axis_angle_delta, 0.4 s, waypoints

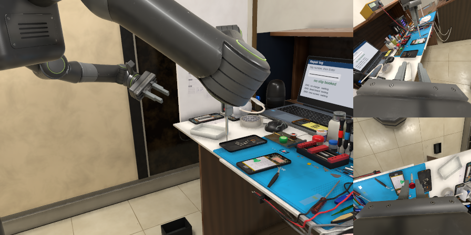R 410 -444 175, 19 5 -98, 79 59 18, 15. L 563 -173 169, -18 -91 -37, -77 37 -53, 30. Camera -392 -607 428, 88 35 -31, 35 -93 -7

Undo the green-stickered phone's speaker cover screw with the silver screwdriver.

right position: -3.0 -5.5 -0.4; rotation: 0.09 0.17 -0.98 49.7; gripper: 0.0
left position: 0.0 0.0 0.0; rotation: -0.55 -0.24 0.80 0.1
